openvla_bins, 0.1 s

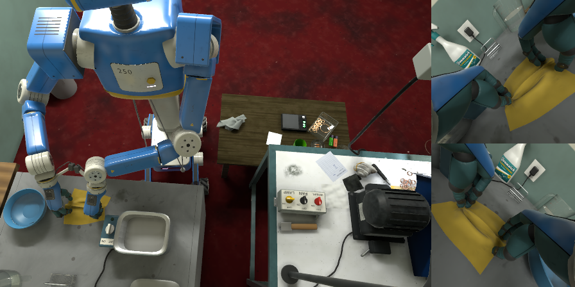R -577 241 1096, 4 40 92, 3 92 -40, 29, tips 15 25 124, 22 69 125, 4 68 125. L -458 255 1087, -8 38 92, 19 -90 39, 0, tips 15 -39 125, 22 -51 126, 4 -51 125. Base. Camera 1981, 2 -39 -92

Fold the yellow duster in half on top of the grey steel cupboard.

128 128 128 128 128 128 76 128 128 128 128 128 128 128 128 128 128 128 128 128 128 128 1 128 128 128 128 128 128 128 128 128 128 128 128
